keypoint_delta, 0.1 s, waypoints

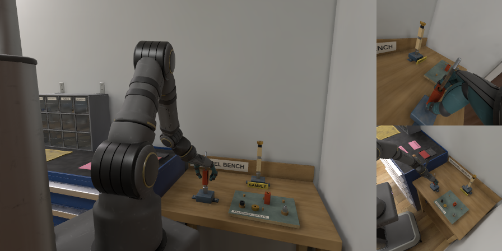R 65 343 831, 10 93 36, 97 0 -26, 29, tips 13 19 104, 20 60 105, 6 60 105. Base. Camera 1217, 0 17 99, 100 0 0

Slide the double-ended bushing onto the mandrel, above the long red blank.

R500488479505500500496501502t500500500i500500500m500500500
